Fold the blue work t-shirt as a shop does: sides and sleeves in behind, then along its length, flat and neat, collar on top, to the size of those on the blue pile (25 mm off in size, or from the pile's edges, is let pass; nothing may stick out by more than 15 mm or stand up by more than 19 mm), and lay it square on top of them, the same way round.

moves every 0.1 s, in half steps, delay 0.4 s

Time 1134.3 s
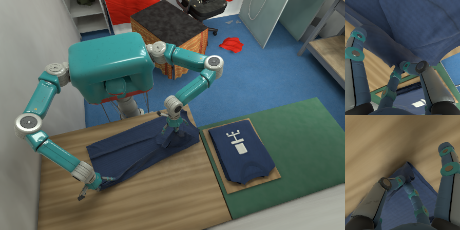C560 R405766297505599489456512589000t500497623i575500622m500511623r419500620e349683341 L505743368505599489461513591000t500503621i576500622m500495627r425500622e553682424

R500498500
hold
hold
hold
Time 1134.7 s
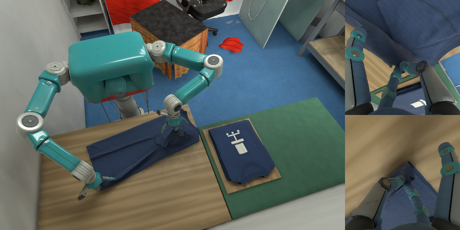C560 R406766297505599489456512589000t500497623i575500622m500511623r419500620e349683343 L504743369505599489461513591000t500503621i576500622m500495627r425500622e552682426

hold
hold
R498496502 L499500504
R497496507 L495502507
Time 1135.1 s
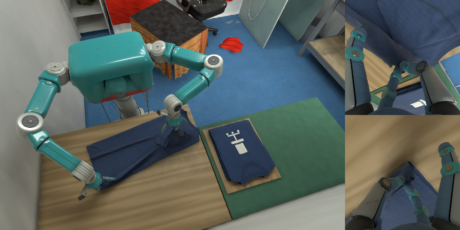C560 R406766297505599489456512589000t500497623i575500622m500511623r419500620e350683343 L505744369505599489461513591000t500503621i576500622m500495627r425500622e552682426

R495498509498500498500 L491504509498500498500
R494498513 L488508514498498498500
R490498516498500498500 L485514518496498499500
R489500518 L483518521496498499500
